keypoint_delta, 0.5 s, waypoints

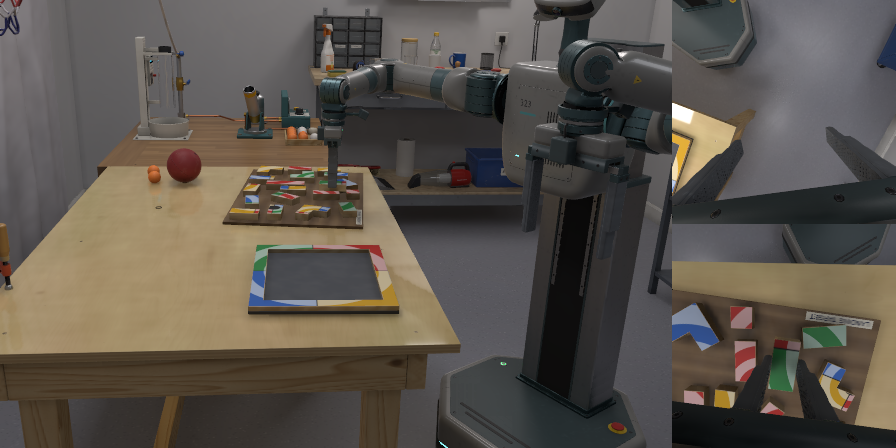R 4 537 1926, 1 100 0, -4 0 -100, 38. L 364 360 1006, 0 100 0, 58 0 -81, 128. Base. Camera 620, 1 33 94, 100 -2 0

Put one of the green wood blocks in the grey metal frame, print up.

R467497308496499488501499512 L499501499 B500500500
